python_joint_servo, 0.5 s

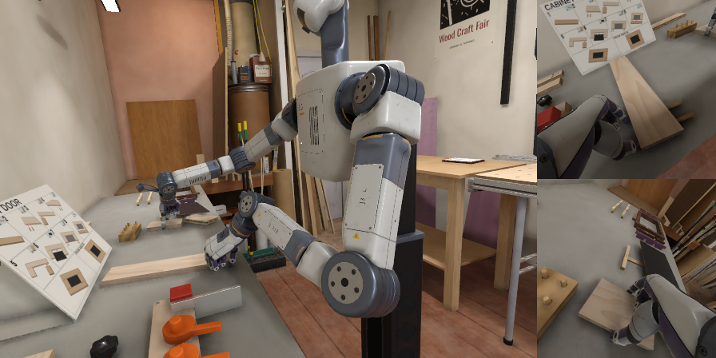R joints 44 49 -50 67 25 -84 113, 597 -543 19, 17 -1 -98, -8 -100 0, 50, tips 15 2 125, 16 90 126, 7 44 72, -10 41 64, -21 39 58. L joints 22 21 -67 117 0 -75 77, 398 -57 16, -2 -34 -94, -100 6 0, 18, tips 15 -24 125, 15 -70 125, 6 -44 74, -10 -40 66, -22 -39 60. Torso joints 785. Base. Camera 428 682 386, -24 -95 -18, -96 26 -8
right.servo_j([0.773, 0.849, -0.869, 1.162, 0.428, -1.466, 1.968])
right.gripper.move(0.050)
right.move_thumb(0.015, 0.002, 0.125)
right.move_index(0.016, 0.090, 0.126)
right.move_middle(0.007, 0.044, 0.072)
right.move_ring(-0.010, 0.041, 0.064)
right.move_little(-0.021, 0.039, 0.058)
left.servo_j([0.389, 0.360, -1.168, 2.040, 0.002, -1.315, 1.340])
left.gripper.move(0.018)
left.move_thumb(0.015, -0.024, 0.125)
left.move_index(0.015, -0.070, 0.125)
left.move_middle(0.006, -0.044, 0.074)
left.move_ring(-0.010, -0.040, 0.066)
left.move_little(-0.022, -0.039, 0.060)
torso.move(0.785)
base.move(0.000, 0.000, 0.000)

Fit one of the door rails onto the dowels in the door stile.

right.servo_j([0.788, 0.877, -0.851, 1.218, 0.443, -1.518, 1.952])
right.gripper.move(0.035)
right.move_thumb(0.016, 0.035, 0.122)
right.move_index(0.018, 0.057, 0.122)
right.move_middle(0.007, 0.044, 0.066)
right.move_ring(-0.010, 0.041, 0.058)
right.move_little(-0.021, 0.040, 0.053)
left.servo_j([0.387, 0.361, -1.169, 2.040, 0.000, -1.313, 1.341])
left.gripper.move(0.019)
left.move_thumb(0.015, -0.023, 0.124)
left.move_index(0.016, -0.070, 0.126)
left.move_little(-0.021, -0.039, 0.060)
